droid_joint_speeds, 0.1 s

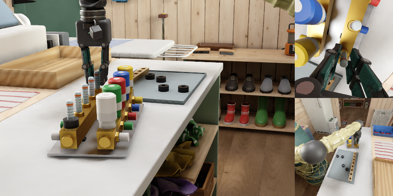R joints 117 13 68 85 -62 -78 -29, 772 105 94, 0 0 -100, 100 6 0, 22. Torso joints 502. Camera 471 1144 350, 15 -95 -28, -99 -15 -2

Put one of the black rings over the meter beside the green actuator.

[0.06, 0.01, 0.01, -0.01, 0.04, -0.04, -0.02, 0.81, 0.000]
